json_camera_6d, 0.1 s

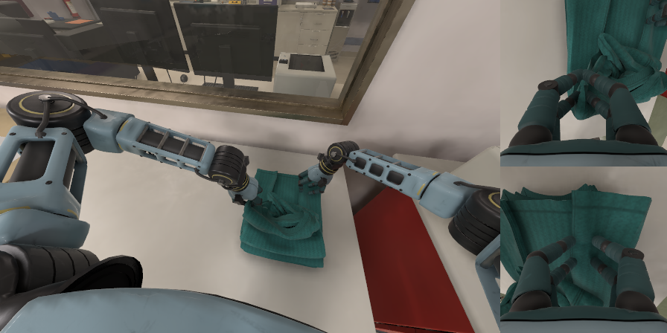R 228 86 679, -25 58 77, 95 31 8, 22, tips 19 -18 132, 19 19 131, -19 18 131, -19 -18 131. L 3 105 546, 24 49 84, 96 1 -28, 0, tips 19 3 131, 19 -5 132, -19 -9 130, -19 7 130. Base. Head 15 50. Camera 659, 0 -64 -77
{"right": {"position": [0.228, 0.086, 0.679], "rotation": [0.193, -0.751, 0.631, 0.949, 0.307, 0.075], "gripper": 0.022, "thumb": [0.019, -0.018, 0.132], "index": [0.019, 0.019, 0.131], "middle": [-0.019, 0.018, 0.131], "ring": [-0.019, -0.018, 0.131]}, "left": {"position": [0.003, 0.105, 0.546], "rotation": [0.149, -0.873, 0.464, 0.959, 0.013, -0.284], "gripper": 0.000, "thumb": [0.019, 0.003, 0.131], "index": [0.019, -0.005, 0.132], "middle": [-0.019, -0.009, 0.130], "ring": [-0.019, 0.007, 0.130]}, "base": [0.000, 0.000, 0.000], "head": [0.262, 0.873]}

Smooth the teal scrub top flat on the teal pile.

{"right": {"position": [0.221, 0.085, 0.681], "rotation": [0.193, -0.751, 0.631, 0.948, 0.308, 0.077], "gripper": 0.021, "thumb": [0.019, -0.018, 0.132], "index": [0.019, 0.019, 0.131], "middle": [-0.019, 0.018, 0.131], "ring": [-0.019, -0.018, 0.131]}, "left": {"position": [0.003, 0.105, 0.546], "rotation": [0.149, -0.873, 0.465, 0.959, 0.012, -0.285], "gripper": 0.000, "thumb": [0.019, -0.029, 0.107], "index": [0.019, 0.041, 0.087], "middle": [-0.019, 0.033, 0.093], "ring": [-0.019, -0.035, 0.092]}, "base": [0.000, 0.000, 0.000], "head": [0.260, 0.872]}
